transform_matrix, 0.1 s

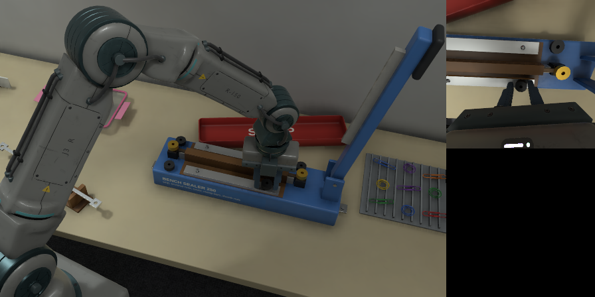R 510 -261 82, 0 0 -100, 33 -94 0, 30. Base. Camera -138 -466 951, 60 29 -75, 45 -89 2
matrix: 0.944 0.331 0.001 0.510 0.331 -0.944 -0.005 -0.261 -0.001 0.005 -1.000 0.082; gripper: 0.030
base: 0.000 0.000 0.000

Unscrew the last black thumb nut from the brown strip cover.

matrix: 0.989 -0.151 0.004 0.510 -0.151 -0.989 -0.006 -0.260 0.005 0.006 -1.000 0.082
